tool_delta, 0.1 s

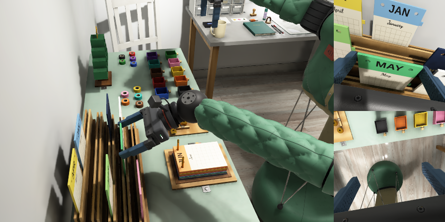R 160 370 1025, 0 100 0, -24 0 97, 110. L -113 532 548, -89 42 -15, -16 0 99, 110. Camera 684, 1 62 78, 100 -1 0

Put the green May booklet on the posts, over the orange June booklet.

R500500500 L499500500500500500490
